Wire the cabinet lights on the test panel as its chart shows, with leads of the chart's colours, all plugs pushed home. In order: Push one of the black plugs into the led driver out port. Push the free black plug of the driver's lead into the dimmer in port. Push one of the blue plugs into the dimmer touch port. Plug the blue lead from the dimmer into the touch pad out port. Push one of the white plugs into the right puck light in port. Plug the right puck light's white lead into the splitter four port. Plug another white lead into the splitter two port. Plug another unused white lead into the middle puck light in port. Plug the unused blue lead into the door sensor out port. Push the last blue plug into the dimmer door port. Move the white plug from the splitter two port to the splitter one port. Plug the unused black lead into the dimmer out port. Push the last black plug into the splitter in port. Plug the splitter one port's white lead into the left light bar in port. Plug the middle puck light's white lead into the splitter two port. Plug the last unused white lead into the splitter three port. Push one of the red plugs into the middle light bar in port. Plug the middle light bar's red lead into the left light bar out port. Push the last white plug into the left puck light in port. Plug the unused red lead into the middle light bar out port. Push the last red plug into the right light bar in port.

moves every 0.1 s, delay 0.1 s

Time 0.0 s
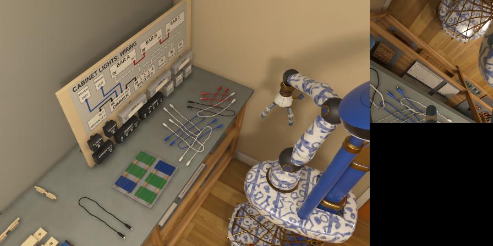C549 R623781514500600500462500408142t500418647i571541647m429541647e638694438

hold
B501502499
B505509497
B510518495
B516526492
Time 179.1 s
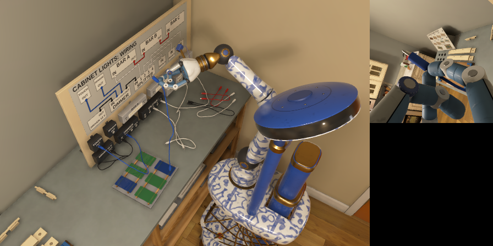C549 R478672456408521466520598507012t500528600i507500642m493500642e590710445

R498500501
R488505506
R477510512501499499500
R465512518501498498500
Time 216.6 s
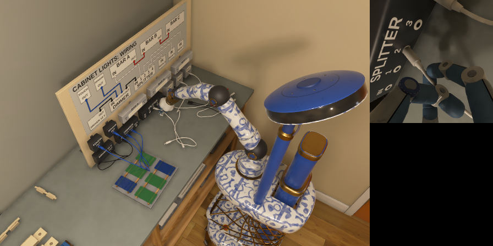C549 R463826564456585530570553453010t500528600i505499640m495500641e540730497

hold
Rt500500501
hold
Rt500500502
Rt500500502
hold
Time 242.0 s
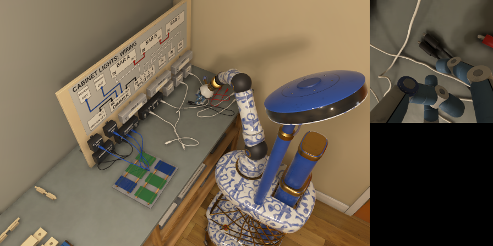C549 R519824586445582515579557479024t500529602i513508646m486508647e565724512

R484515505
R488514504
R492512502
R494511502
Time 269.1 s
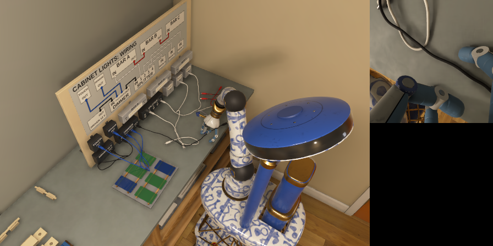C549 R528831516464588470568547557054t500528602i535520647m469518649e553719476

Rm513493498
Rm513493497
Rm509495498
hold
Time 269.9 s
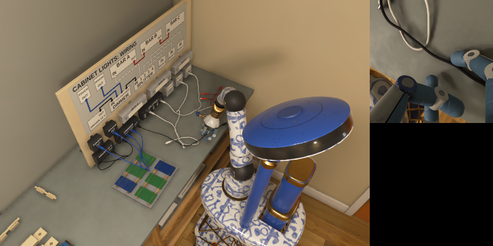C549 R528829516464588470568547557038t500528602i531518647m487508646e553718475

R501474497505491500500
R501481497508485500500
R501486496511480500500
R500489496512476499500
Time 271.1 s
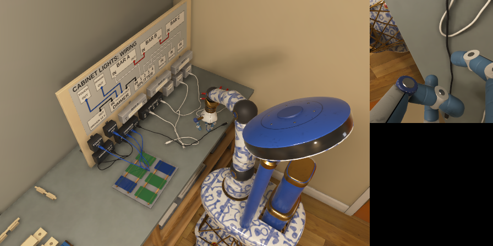C549 R530811512493599489487510599038t500528602i531518647m487508646e560710452

R501496498506473493500
R500497498504478494500
R500498499503483495500
R500499499501490497500
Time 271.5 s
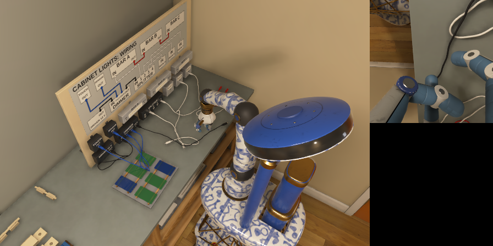C549 R530809512506600498448505585037t500528602i531518647m487508646e560709449

hold
hold
hold
hold
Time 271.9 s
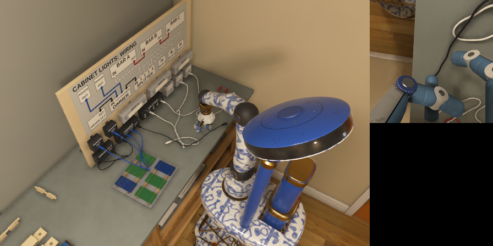C549 R530809511508600499443506582038t500528602i531518647m487508646e560709449

B500494500
B500482500
R501500502 B501469500
R501500502500500500500 B501460499
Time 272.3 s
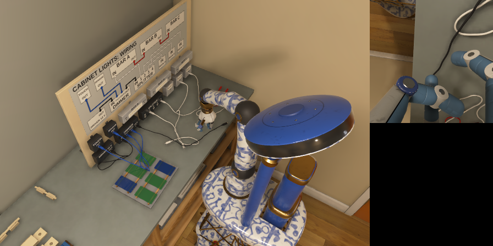C549 R533809515508600499443505582038t500528602i531518647m487508646e562709452

B501454499
B501451500
B501452500
B500457499
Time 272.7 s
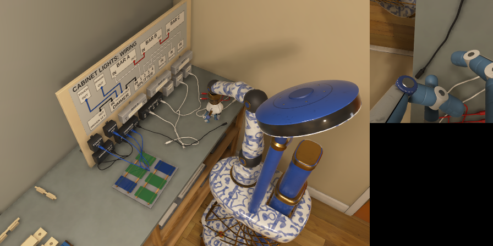C549 R545809534508600499443505582037t500528602i531518647m487508646e575709471

B500465499
B500477500
B501489500
hold
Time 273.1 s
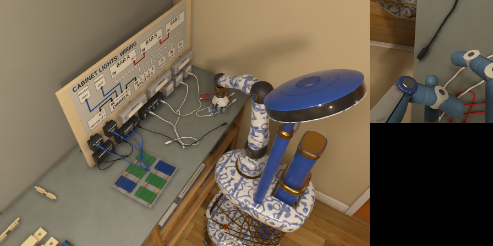C549 R551809543508600499443506582038t500528602i531518647m487508646e581709480

hold
hold
R500500500501492498500
R498501499502484495500
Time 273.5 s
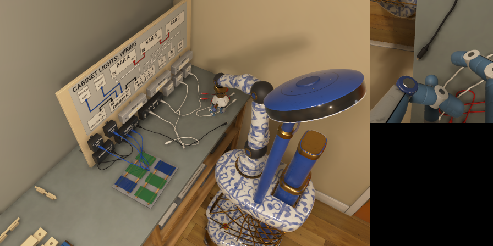C549 R551809543509600500440506580037t500528602i531518647m487508646e581709480

R499502498502477492500
R500502498502472490500
R500502498501469488500
R499503497500467487500
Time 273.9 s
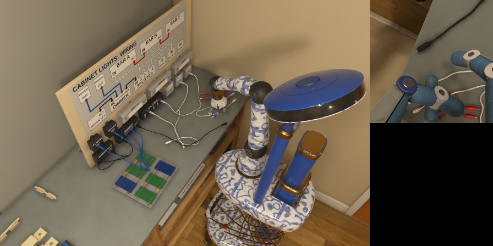C549 R551810542521597508415514551038t500528602i531518647m487508646e580709480

R499504497498467486500
R500504498497468485500
R499505498496469485500
R499506497496470484500
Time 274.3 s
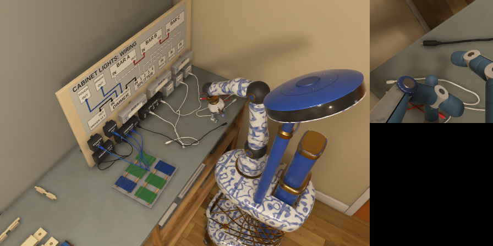C549 R551812541535592517406535506038t500528602i531518647m487508646e576710481

R499507497495471483500
R500508497494473483500
R500511497494478486500
R500513497495483489500
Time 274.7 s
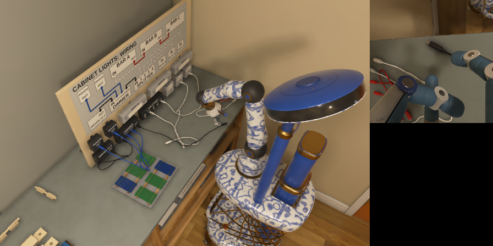C549 R551815541547585525420553472038t500528602i531518647m487508646e572711483

R500520497497490493500
R500524497
R500517499
hold
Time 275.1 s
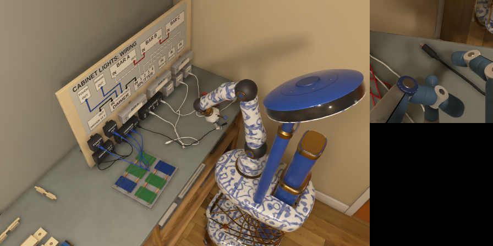C549 R551823540551582528429558460038t500528602i531518647m487508646e566713487

hold
hold
Ri492495500m503498500
Ri492496502
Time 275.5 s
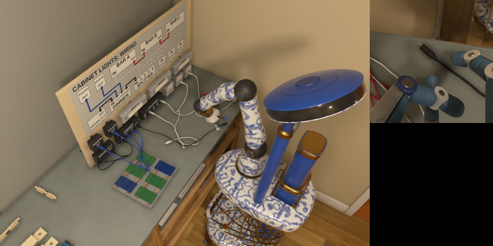C549 R552824540550582528428558460036t500528602i530518647m487508646e565714488

Ri492496502
Ri492495501
Ri490494499
Ri489493498
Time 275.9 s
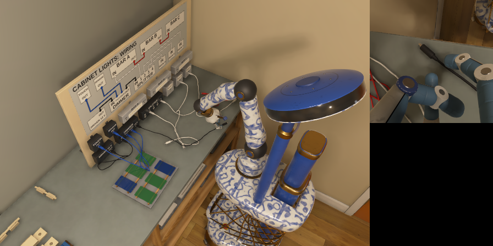C549 R552824540550582528428557460027t500528602i520512649m490506646e565714488

Ri490494498
hold
hold
hold
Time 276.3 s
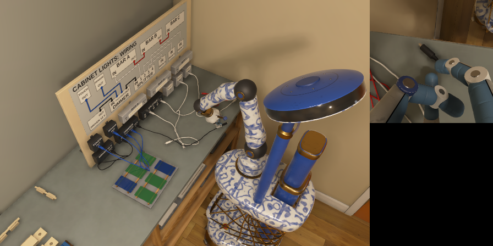C549 R552824540550582528428557460019t500528602i511506647m490506646e565714488

R506507504
R511513508
R512515509t500500498
R509514507
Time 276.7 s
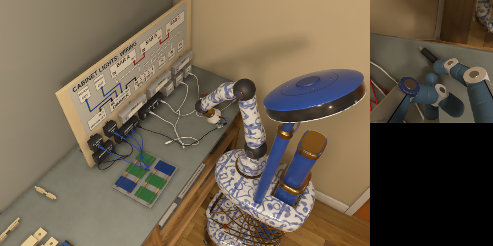C549 R555828542550582528429558460019t500528602i510506647m490506646e564715491

R506513504
R503511503
R502509501
R501507501t500500501
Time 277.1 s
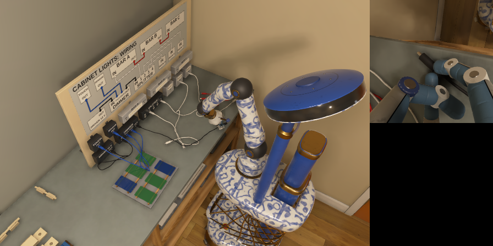C549 R557832543550582528429558460019t500528600i510506647m490506646e562716493

R500504500
Rt500500502i500502501m500501501
R501502501i500504501m500503502
Ri500507502m500505503
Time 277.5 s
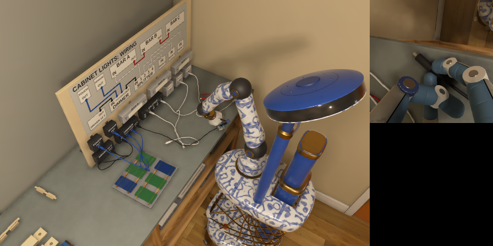C549 R557834543550582528428558460017t500528602i510504646m490504646e561716494

Rt500500498i490500496m509499497
Ri482494490m517494490
hold
Ri485496491m515496491
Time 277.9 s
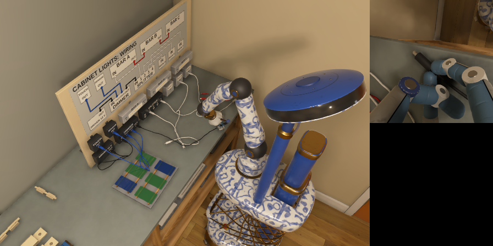C549 R557834544550582528428557460014t500528600i508501645m492501645e561717494

Ri486499492m514499492
Rt500500501i487500493
Rm513500493
Rt500500502
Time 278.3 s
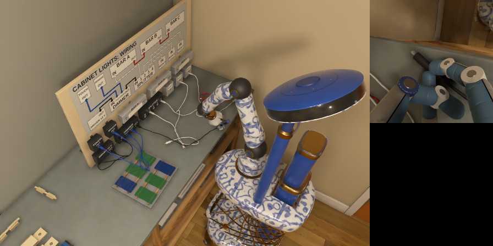C549 R557834544550582528428558460013t500528601i508501644m493501644e561717494

Ri488499494m512500494
hold
hold
hold
Rt500500498i485495490m514496490
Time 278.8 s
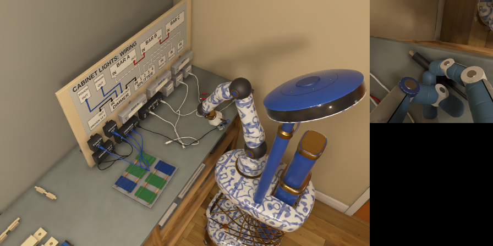C549 R557834544550582528428557460013t500528602i507501644m493501644e561717494

Ri484495490m515496490
Rt500500499
Ri485498491
Rt500500501
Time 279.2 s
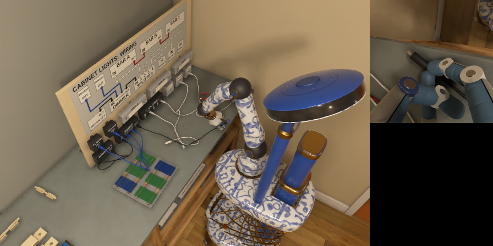C549 R557834544550582528428557460013t500528601i507499643m493499643e561717494

Rt500500502
hold
hold
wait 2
R498484499
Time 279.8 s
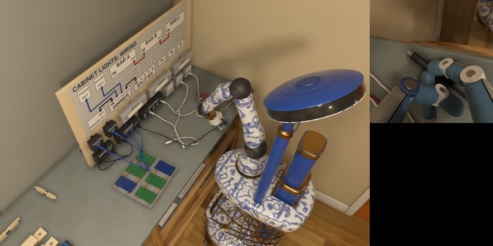C549 R557834544550582528428557460013t500528603i507499643m493499643e561717494

R494469498
R485460496498498501500
R476460495496494501500
R471467495494488502500
